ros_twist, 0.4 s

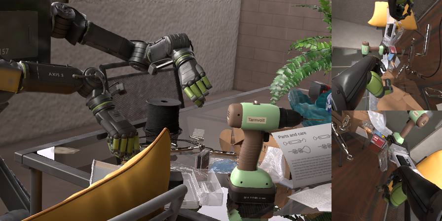R 553 -26 4, 5 0 -100, 100 -1 5, 0, tips 18 36 106, 19 54 108, 6 43 65, -10 41 58, -21 41 53. L 610 249 119, 56 24 -80, -46 88 -6, 13, tips 17 -27 106, 17 -67 107, 7 -43 74, -10 -40 66, -21 -40 59. Camera 1435 -1062 481, -57 78 -24, 80 60 7

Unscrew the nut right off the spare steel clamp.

right_twist: {linear: {x: 0.002, y: 0.005, z: 0.000}, angular: {x: -0.01, y: 0.00, z: 1.62}}
right_gripper: {position: 0.000}
right_thumb: {thumb_x: 0.000, thumb_y: 0.000, thumb_z: 0.000}
right_index: {index_x: 0.000, index_y: 0.000, index_z: 0.000}
right_middle: {middle_x: 0.000, middle_y: 0.002, middle_z: -0.002}
right_ring: {ring_x: 0.000, ring_y: 0.002, ring_z: -0.002}
right_little: {little_x: -0.003, little_y: 0.002, little_z: -0.003}
left_twist: {linear: {x: 0.000, y: 0.000, z: 0.000}, angular: {x: 0.00, y: 0.00, z: 0.00}}
left_gripper: {position: 0.014}
left_thumb: {thumb_x: 0.000, thumb_y: 0.000, thumb_z: 0.000}
left_index: {index_x: 0.000, index_y: 0.000, index_z: 0.000}
left_middle: {middle_x: 0.000, middle_y: 0.000, middle_z: 0.000}
left_ring: {ring_x: 0.000, ring_y: 0.000, ring_z: 0.000}
left_little: {little_x: 0.000, little_y: 0.000, little_z: 0.000}
